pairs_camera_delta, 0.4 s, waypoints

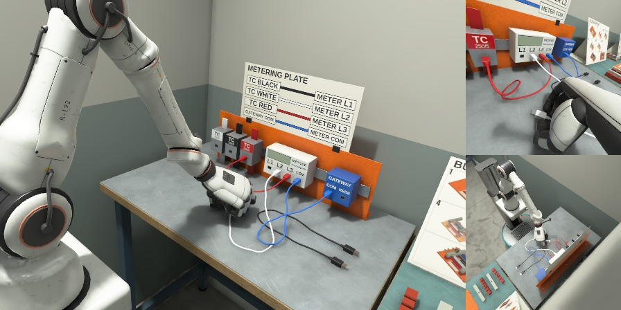R -8 168 1064, -7 71 70, 100 9 1, 10, tips 25 44 154, 25 89 156, 9 61 105, -14 57 94, -30 56 85. Base. Camera 596, 8 -90 -42

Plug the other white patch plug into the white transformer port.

rotation rx=-0.1 ry=+0.0 rz=+0.0 grip=-5 thumb thumb_x=+0 thumb_y=+5 thumb_z=+0 index index_x=+1 index_y=-5 index_z=+0 middle middle_x=+0 middle_y=+0 middle_z=+0 ring ring_x=+0 ring_y=+0 ring_z=+0 little little_x=+0 little_y=+0 little_z=+0 | base forward=+0 left=+0 turn_left=+0.0
